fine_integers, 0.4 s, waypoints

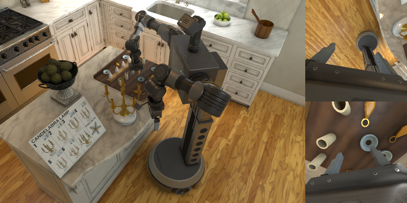R 322 -420 73, 0 0 -100, -100 -7 0, 76. L 360 361 441, 0 0 -100, 0 -100 0, 110. Base. Camera 554 1068 1341, -17 -67 -73, -98 21 4
32189,-42028,7261,23007,-21371,-45,7636,36044,36051,44098,-31414,4,18,11000,0,0,0

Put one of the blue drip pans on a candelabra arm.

27872,-42430,6940,23006,-21373,-51,7636,35995,36034,44119,-31413,3,8,11000,8,0,4
